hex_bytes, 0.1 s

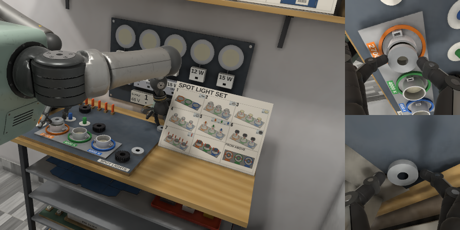R 27 593 1149, 18 98 12, -57 0 82, 55, tips 0 -37 145, 23 103 129, 0 35 147, -23 103 129. L -421 546 1029, 1 100 1, 65 -1 76, 45, tips 0 32 145, 23 -87 141, 0 -30 146, -23 -84 143. Base. Camera 626, 5 41 91, 99 -13 0

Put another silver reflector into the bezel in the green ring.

800800800800800800B8A8008108018008008008007EE800800800800801804815800800800C38800800800800800800800800800800800800800800800
